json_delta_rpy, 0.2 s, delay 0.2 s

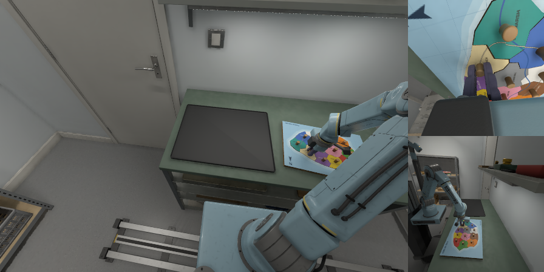R 442 -246 31, 0 0 -100, 99 -14 0, 13. Base. Camera 14 194 637, 61 8 -79, 13 -99 0

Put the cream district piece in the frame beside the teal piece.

{"arm": {"grip": 0.39}}
